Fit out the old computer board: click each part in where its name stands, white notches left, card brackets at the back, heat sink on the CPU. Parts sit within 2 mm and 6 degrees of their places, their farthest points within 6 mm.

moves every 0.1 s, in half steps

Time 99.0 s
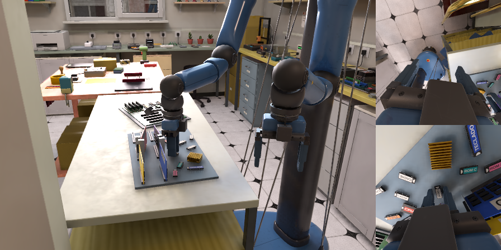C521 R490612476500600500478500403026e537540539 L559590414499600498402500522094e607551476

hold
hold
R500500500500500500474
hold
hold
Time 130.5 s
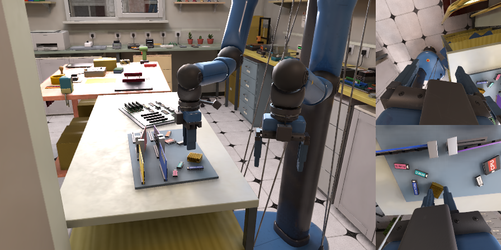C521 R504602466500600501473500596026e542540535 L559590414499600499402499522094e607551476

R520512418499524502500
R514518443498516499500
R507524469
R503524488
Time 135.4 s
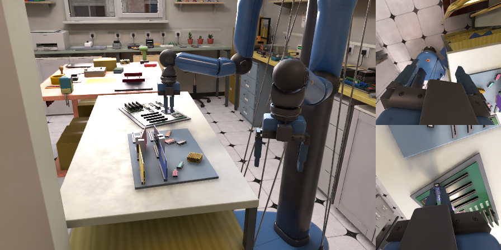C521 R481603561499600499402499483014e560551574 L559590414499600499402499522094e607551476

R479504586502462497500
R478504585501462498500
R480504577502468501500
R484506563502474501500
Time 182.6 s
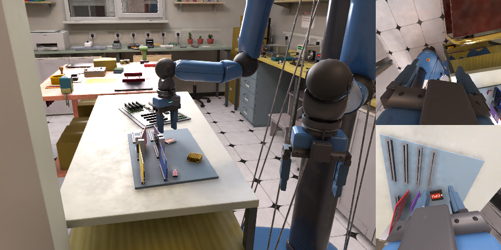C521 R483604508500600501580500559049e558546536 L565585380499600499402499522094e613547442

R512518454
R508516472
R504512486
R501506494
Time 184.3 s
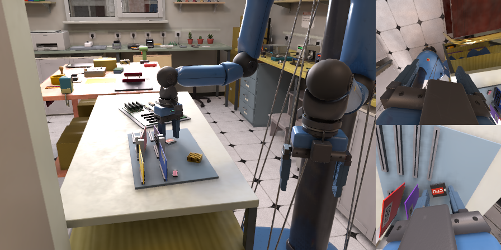C521 R485610502500600500580500560049e557546535 L565585380499600499402499522094e613547442

R500512500
hold
hold
R500498500500500500460
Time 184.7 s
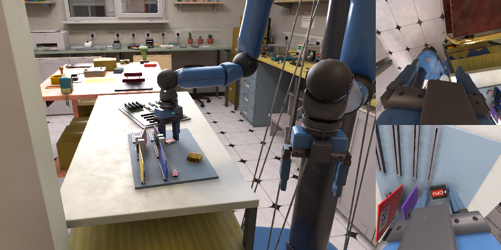C521 R485612502500600500580500560049e557546535 L565585380499600499402499522094e613547442

R502500501500500500460
R500500500500500500460
R500500500500500500460
hold
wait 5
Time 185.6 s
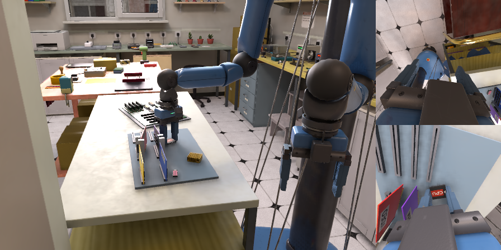C521 R485612502500600500580500560036e557546535 L565585380499600499402499522094e613547442

R501484503500502500500
R500470507500504500500
R501468517500512500500
R503472530500520500500
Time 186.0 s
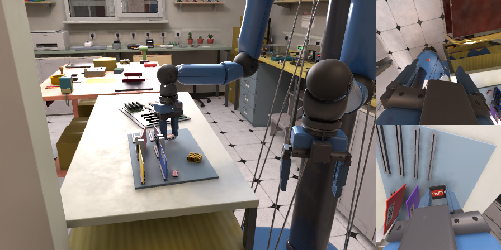C521 R485607504500600500583500556036e558546536 L565585380499600499402499522094e613547442

R504482543500528500500
R504492550500534500500
R504496554500536500500
R506496555500536500500
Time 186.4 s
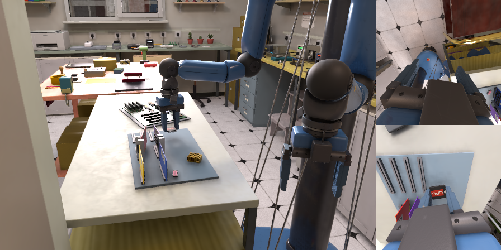C521 R486604514500600499594500535036e562546538 L565585380499600499402499522094e613547442

R506496555502538501500
R504496554503538499500
R504496554501536498500
R504496554500536500500
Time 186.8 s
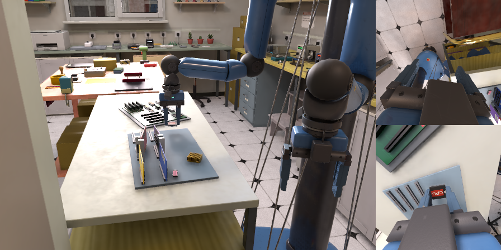C521 R487603527500600499600500506036e565547540 L565585380499600499402499522094e613547442

R503496556502538501500
R505496557502538501500
R506496555500536500500
R505496553500536500500
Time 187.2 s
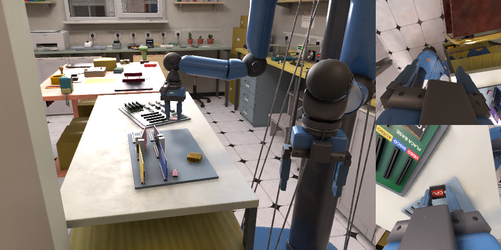C521 R487603539500600499597500478036e568547541 L565585380499600499402499522094e613547442

R504498554500536500500
R504498554501536498500
R504498554503538499500
R503500556502538501500
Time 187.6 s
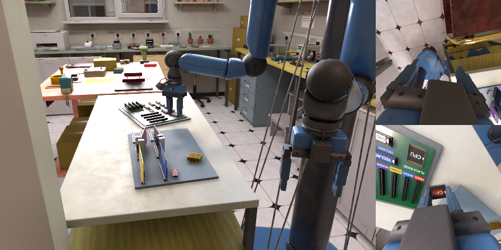C521 R488602551500600500587500451036e568547541 L565585380499600499402499522094e613547442

R504502554500536500500
R504502554500536500500
R504502554502536501500
R505504553502536501500
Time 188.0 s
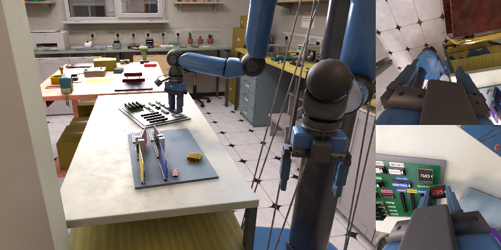C521 R489603564499600500570500428036e566547542 L565585380499600499402499522094e613547442

R505506545501532498500
R504508538501526498500
R501510529500518500500
R500514519500512500500
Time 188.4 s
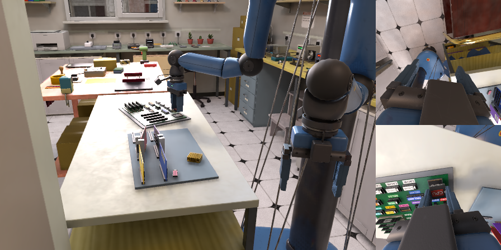C521 R490605572500600500554500416036e564547543 L565585380499600499402499522094e613547442

R501510510
R502506504500502500500
R502504501
hold
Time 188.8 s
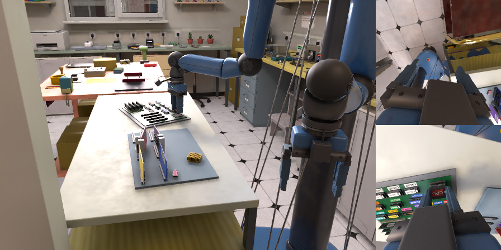C521 R490607574500600500551500414036e564547543 L565585380499600499402499522094e613547442

hold
hold
R500508500
R500516500502502501500
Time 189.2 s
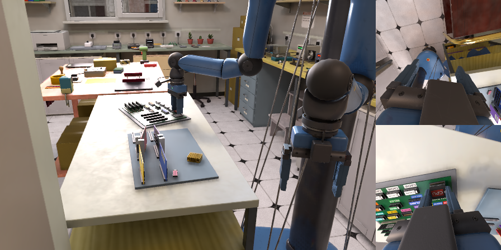C521 R490608574500600500551500414036e564547543 L565585380499600499402499522094e613547442

R500516500
R500514500500500500500
hold
hold
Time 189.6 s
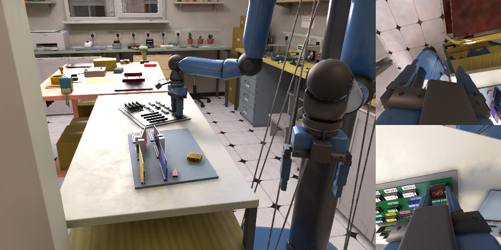C521 R490610574500600500551500414036e564546543 L565585380499600499402499522094e613547442

R500504500
hold
R500506500
R500522500
R500536500
R500540500
R500538500
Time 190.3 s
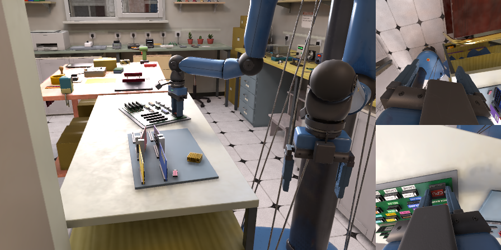C521 R490610574499600501551502414037e563546544 L566585380499600499402499522094e613547442

hold
hold
R500530500
R500522500
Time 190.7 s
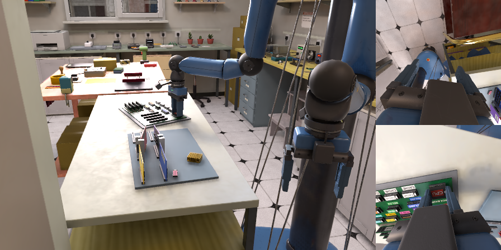C521 R490610574499600501551501414036e564546543 L566585380499600499402499522094e613547442

R500514500
R500506500
R500502500
R500498500
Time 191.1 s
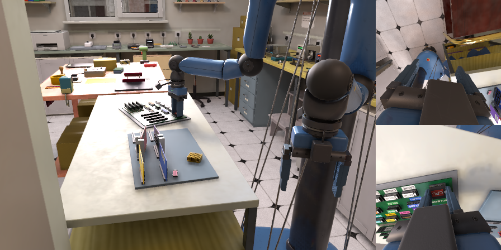C521 R490610574499600500551501414036e564547543 L565585380499600499402499522094e613547442

R500496500
R500494500
hold
R500492500
hold
R500494500
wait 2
R500494500498500499510
hold
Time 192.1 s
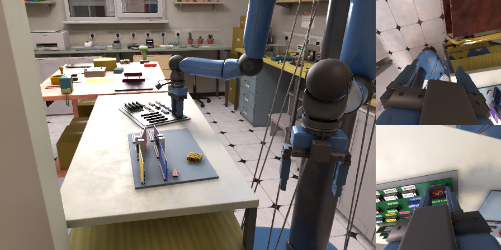C521 R490610574499600500551501414036e565547543 L565585380499600499402499522094e613547442

hold
hold
hold
hold
R499494497
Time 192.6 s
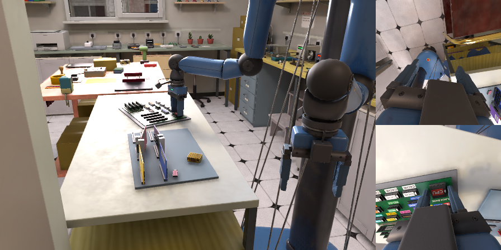C521 R490609574499600500551500414046e564547543 L565585380499600499402499522094e613547442

R499480494501496498500
R493474484500488500503
R490480468500480500500
R485486453500474500500
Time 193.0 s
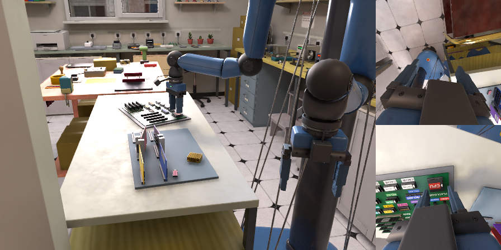C521 R488605570499600500558500419046e564547543 L565585380499600499402499522094e613547442

R483492444500468500500
R480494441500464500500
R484494438500462500500
R487494438500462500500
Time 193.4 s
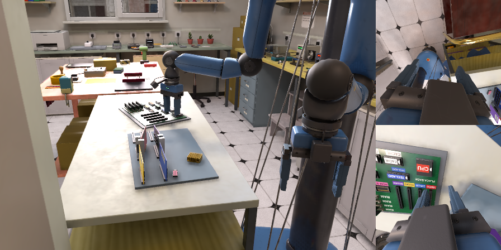C521 R485603557500600501577501437049e563547542 L565585380499600499402499522094e613547442

R490496437498462499500
R493494436498464499500
R495494436497464501500
R495494436499462502500
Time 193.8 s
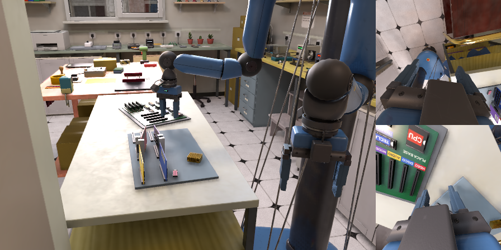C521 R483602543500600500592500461049e563546541 L565585380499600499402499522094e613547442

R497496437500462500500
R500496436498464499500
R502496436498464499500
R504496437500464500500
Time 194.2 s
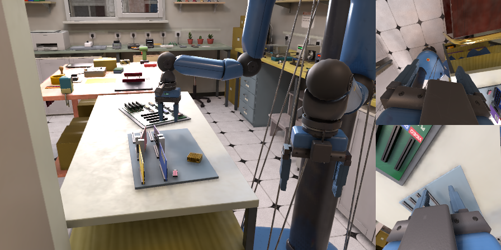C521 R483601528500600500599500489049e562546540 L565585380499600499402499522094e613547442

R506496438499462502500
R509498437497462501500
R511498436498464499500
R513498437500464500500
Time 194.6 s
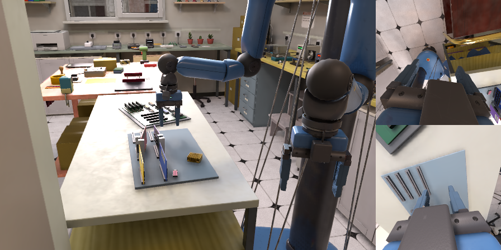C521 R485601514500600500598500518049e561546538 L565585380499600499402499522094e613547442

R515498439500462500500
R516498440498462499500
R519498439498464499500
R520500437500464500500
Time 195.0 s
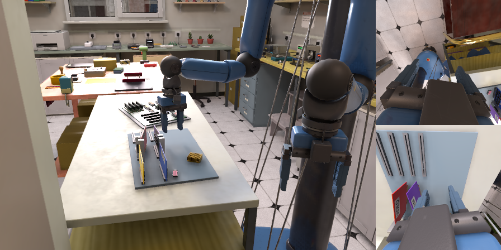C521 R488601500500600500589500545049e560546536 L565585380499600499402499522094e613547442

R521500440500464500500
R524500442498464499500
R528502444498464499500
R529502443500462500500
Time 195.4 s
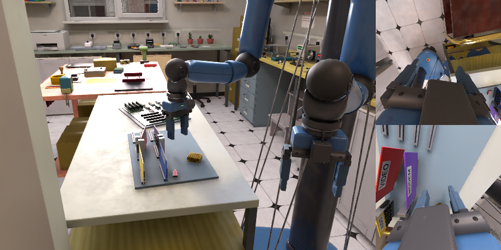C521 R494601487500600500573500569049e559546533 L565585380499600499402499522094e613547442

R530502444500462500500
R532504445498464499500
R536506447498464499500
R534508453500466500500
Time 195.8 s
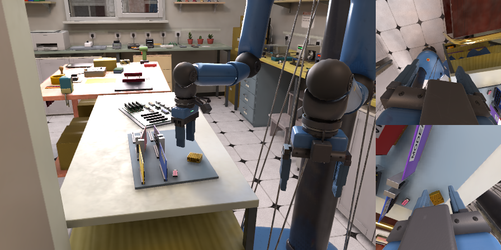C521 R501602475500600500550500586049e559545530 L565585380499600499402499522094e613547442

R530508462500472500500
R524508470498478499500
R518512478498484499500
R510512487500490500500
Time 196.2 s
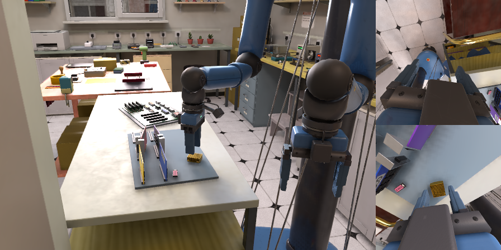C521 R507604468500600500534500594049e559545528 L565585380499600499402499522094e613547442

R506508494
R501504498
R500502500498500499500
hold
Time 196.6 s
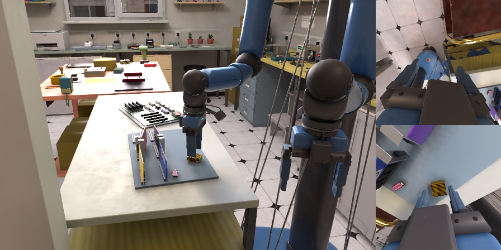C521 R507606467500600500532500595049e559545528 L565585380499600499402499522094e613547442

hold
R502510501
R502520501
R500522500
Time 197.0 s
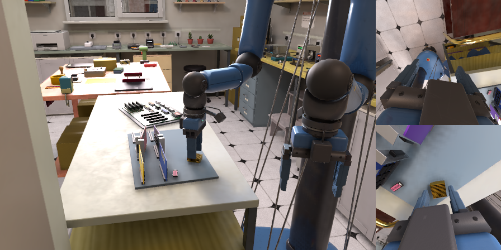C521 R508608467501600500532500595049e559545528 L565585380499600499402499522094e613547442

R500520500
R500514500
R500510500
hold
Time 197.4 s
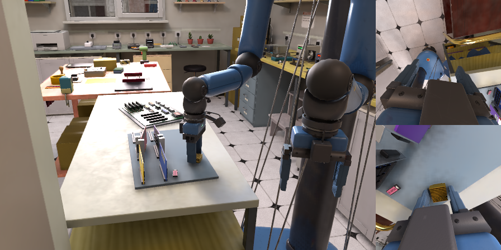C521 R507611467501600500532500595049e559545528 L565585380499600499402499522094e613547442

hold
R502500501499500502460
R502500501500500500460
R500498500500500500460
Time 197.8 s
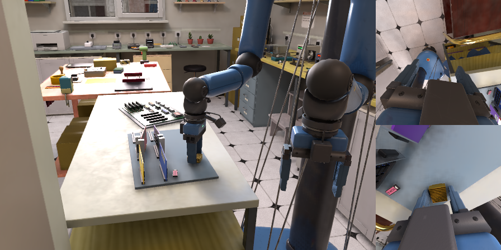C521 R508612467500600499532500595049e559545528 L565585380499600499402499522094e613547442

hold
R500500500500500500462
hold
hold
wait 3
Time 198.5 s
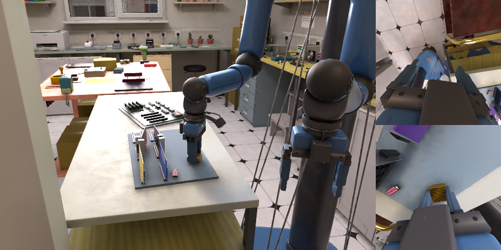C521 R507612467500600499532500595036e559545528 L565585380499600499402499522094e613547442

R501486503
R499472506
R495466523
R494468543
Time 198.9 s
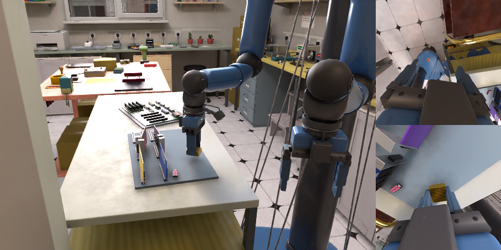C521 R507606470500600499532501595036e560546530 L565585380499600499402499522094e613547442

R491480572
R486490595
R485496604502508501500
R482496604502518501500
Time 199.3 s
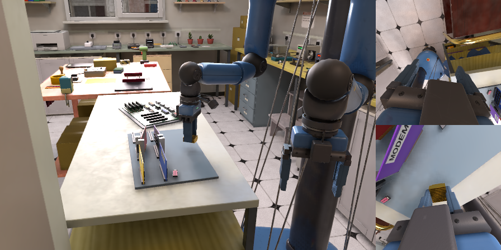C521 R504603491500600499536501593036e567547538 L565585380499600499402499522094e613547442

R482496604502526501500
R485496604502532501500
R485496604502534501500
R484496605503534499500
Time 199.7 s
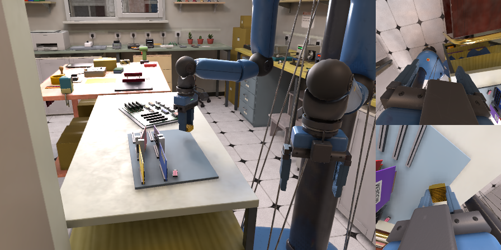C521 R500602514500600499557501582036e574547543 L565585380499600499402499522094e613547442

R483496607503534499500
R481496606502536501500
R482496604502536501500
R482496604502534501500
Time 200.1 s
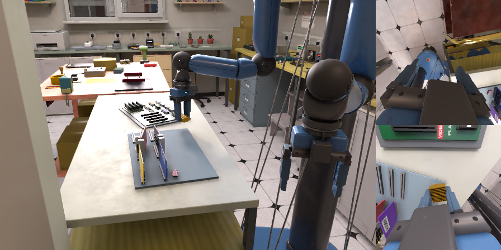C521 R496601537500600499577501564036e576547541 L565585380499600499402499522094e613547442

R481496606502532501500
R481496606503528499500
R482496604503516499500
R481498602
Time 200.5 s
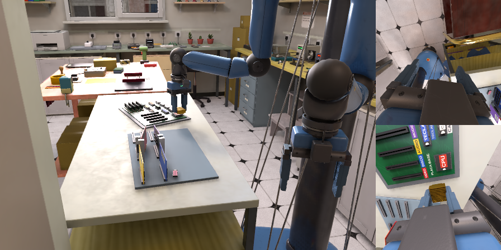C521 R492601560500600499586501551036e571547541 L565585380499600499402499522094e613547442

R484504589
R487510570
R491518544
R496522521
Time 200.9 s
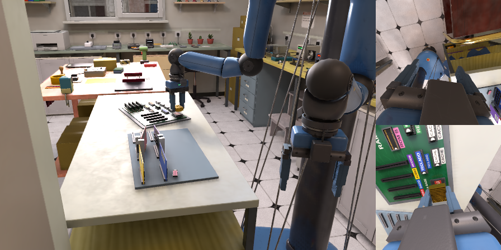C521 R490603573500600500586500551036e565547543 L565585380499600499402499522094e613547442

R497516508500502500500
R499508502
R500502500500500500500
hold
hold
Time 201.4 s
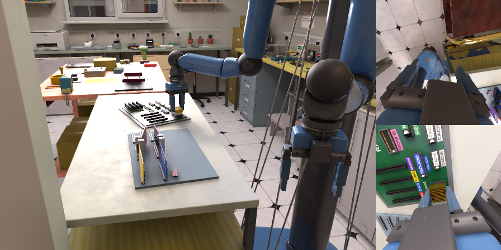C521 R490606574500600500586500551036e564547543 L565585380499600499402499522094e613547442

R502506501
R503512499
R501512498
R500508500
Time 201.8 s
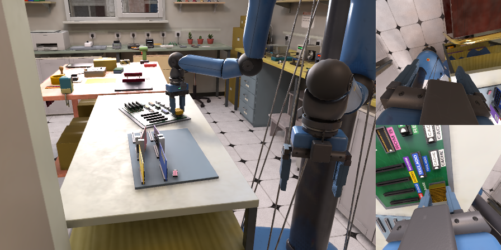C521 R490608574500600500586500551036e564547543 L565585380499600499402499522094e613547442

R500506500
hold
hold
hold
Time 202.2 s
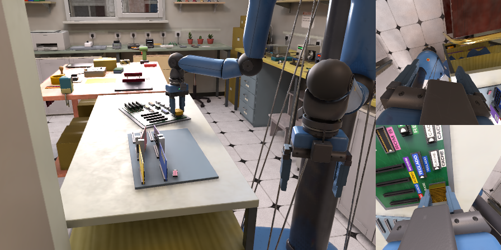C521 R490608574500600500586500551036e564547543 L565585380499600499402499522094e613547442

R500522500
R502538501
R503540499
hold
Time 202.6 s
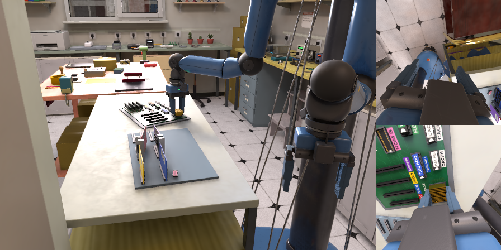C521 R490608574499600501586501551037e563546544 L566585380499600499402499522094e613547442

hold
hold
R503530499
R503522499
